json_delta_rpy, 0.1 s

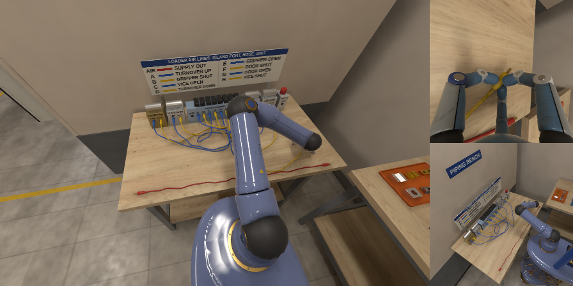R 427 -441 37, 43 -53 -73, -45 -83 34, 10, tips 0 -14 132, 9 5 130, -12 8 132. Base. Head -12 52. Camera 14 135 710, 60 -13 -79, -21 -98 0

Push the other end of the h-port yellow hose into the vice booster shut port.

{"arm": {"position": {"x": 5.9, "y": 4.3, "z": 14.1}, "rotation": {"roll": -3.7, "pitch": -3.4, "yaw": 1.9}, "grip": 0.00}}
